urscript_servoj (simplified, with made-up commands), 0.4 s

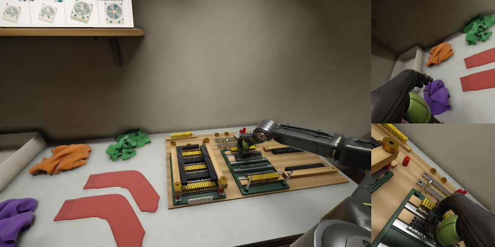R joints 92 93 -107 98 65 -49 39, 416 -558 77, -8 -1 -100, 92 -39 -7, 2, tips 17 40 122, 23 56 124, 6 59 123, -10 43 56, -22 42 51. L joints 113 69 -97 117 76 -74 50, 472 290 263, 0 0 -100, -100 0 0, 96, tips 15 12 123, 21 -106 124, 4 -106 125, -13 -107 122, -28 -104 102. Torso joints 451. Base. Camera 99 -44 591, 73 -42 -54, -50 -87 0
right: servoj([1.6049, 1.6176, -1.8599, 1.7125, 1.1323, -0.8553, 0.6848])
right: rq_move(248)
right: set_thumb([0.017, 0.040, 0.122])
right: set_index([0.023, 0.056, 0.124])
right: set_middle([0.006, 0.059, 0.123])
right: set_ring([-0.010, 0.043, 0.056])
right: set_little([-0.022, 0.042, 0.051])
left: servoj([1.9756, 1.2059, -1.6995, 2.0455, 1.3259, -1.3001, 0.8807])
left: rq_move(0)
left: set_thumb([0.015, 0.012, 0.123])
left: set_index([0.021, -0.106, 0.124])
left: set_middle([0.004, -0.106, 0.125])
left: set_ring([-0.013, -0.107, 0.122])
left: set_little([-0.028, -0.104, 0.102])
set_torso([0.451])
set_base([0.000, 0.000, 0.0000])

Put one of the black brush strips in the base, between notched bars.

right: servoj([1.6010, 1.6058, -1.8613, 1.6943, 1.1466, -0.8622, 0.6719])
right: rq_move(254)
right: set_thumb([0.016, 0.045, 0.121])
right: set_index([0.022, 0.053, 0.124])
right: set_middle([0.006, 0.055, 0.123])
right: set_ring([-0.010, 0.042, 0.058])
right: set_little([-0.021, 0.041, 0.052])
left: servoj([1.9755, 1.2038, -1.6994, 2.0443, 1.3261, -1.3007, 0.8813])
set_base([0.000, 0.000, -0.0001])
